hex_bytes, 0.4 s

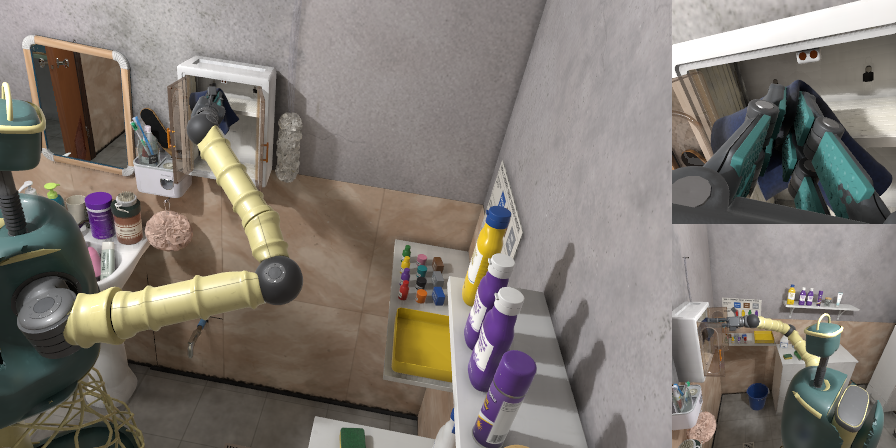R -312 611 1555, -8 0 100, 88 46 7, 10. Base. Camera 2110, 6 55 83, 99 -11 0

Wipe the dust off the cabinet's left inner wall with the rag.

8018087CA80D7E9AE5F1D800800800
